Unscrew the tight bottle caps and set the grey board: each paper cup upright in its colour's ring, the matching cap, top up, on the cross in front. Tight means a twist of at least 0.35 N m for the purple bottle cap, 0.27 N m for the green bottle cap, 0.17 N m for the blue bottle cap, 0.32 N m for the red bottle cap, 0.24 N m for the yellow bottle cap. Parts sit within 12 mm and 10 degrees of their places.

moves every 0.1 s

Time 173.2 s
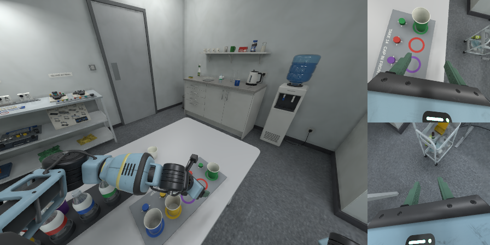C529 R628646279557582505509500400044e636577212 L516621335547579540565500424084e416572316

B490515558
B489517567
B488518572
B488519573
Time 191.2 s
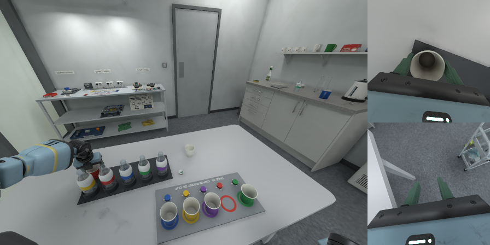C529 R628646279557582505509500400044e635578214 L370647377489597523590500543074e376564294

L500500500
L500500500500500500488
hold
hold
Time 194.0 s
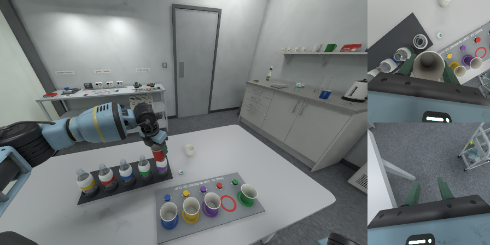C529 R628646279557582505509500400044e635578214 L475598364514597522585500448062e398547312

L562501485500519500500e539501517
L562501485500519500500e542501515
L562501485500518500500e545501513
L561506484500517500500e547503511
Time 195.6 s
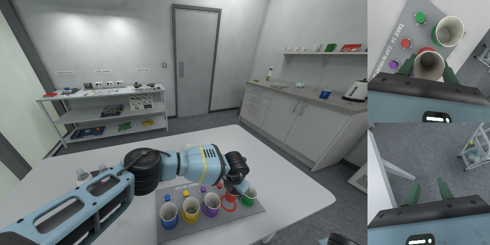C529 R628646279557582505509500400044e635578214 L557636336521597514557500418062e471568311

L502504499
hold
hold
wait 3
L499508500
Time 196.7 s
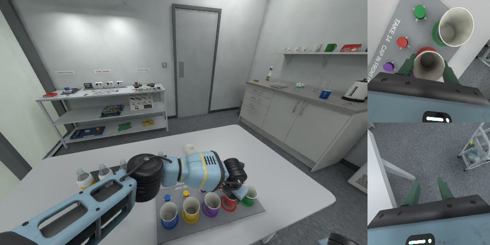C529 R628646279557582505509500400044e635577214 L556644336521597515557500418062e472572309

L500513500
L500507499
hold
hold
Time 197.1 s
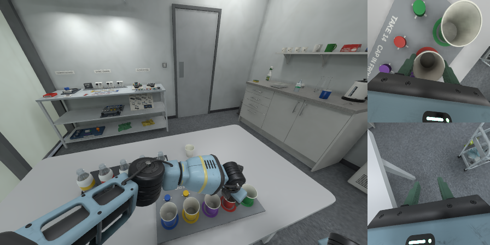C529 R628646279557582505509500400044e635577214 L556647336521597515557500418062e473574308

L500500500500500500522
hold
hold
hold
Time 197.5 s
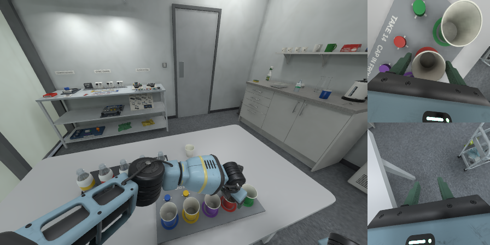C529 R628646279557582505509500400044e635577214 L556647336521597515557500418084e473574308

L499493500
L497479498
L493465495
L487457490
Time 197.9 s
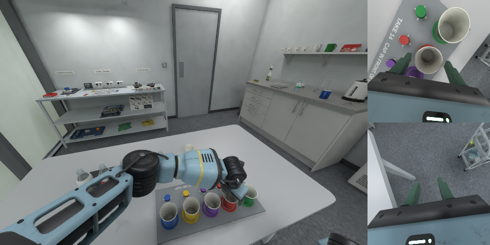C529 R628646279557582505509500400044e635577214 L554637334521597515557500418084e469570311

L480454483
L473453477
L472460477499499500500e469474514
L477470481
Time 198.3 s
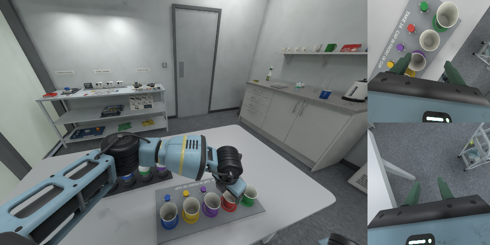C529 R628646279557582505509500400044e636577214 L543618325522596515558500418084e456558318

L486482488
L495492495
hold
hold
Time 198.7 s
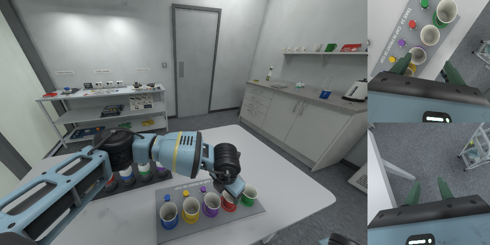C529 R628646279557582505509500400044e635577214 L540614323521597515558500419084e452555319

hold
hold
hold
hold
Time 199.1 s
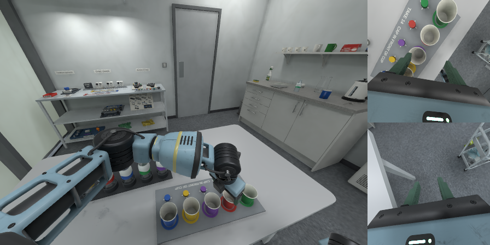C529 R628646279557582505509500400044e635577214 L540615323521597515558500419084e452555319

hold
hold
hold
hold
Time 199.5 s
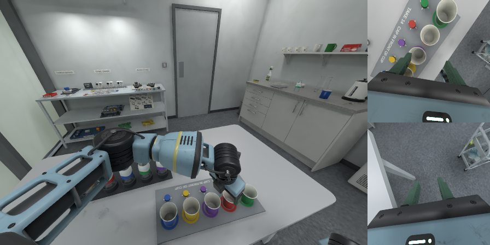C529 R628646279557582505509500400044e635577214 L540615323521597515558500418084e452555319

done
